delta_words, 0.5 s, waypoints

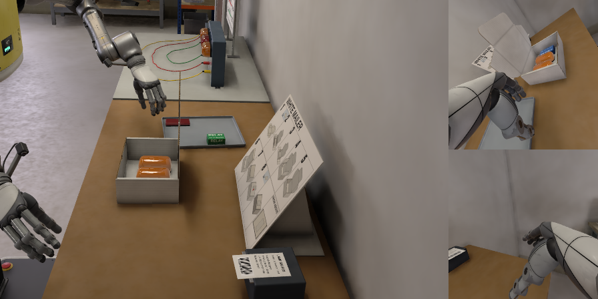R -307 622 802, 74 66 -6, 19 -30 -94, 104, tips 9 -10 133, 25 112 135, 7 113 135, -11 113 131. L -224 662 1575, 14 99 -3, -63 11 77, 64, tips 12 -10 134, 25 -91 136, 7 -89 136, -11 -90 131. Base. Camera 779, 2 46 89, 100 -5 0

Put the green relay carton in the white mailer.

R right 1 tipaway 0i500500500m500500500r500500500 L right 195 down 14 near 10 tipnear 1 cw 26 tipright 1 close 7t500496500i500504500m500502500r500501500 B500500500
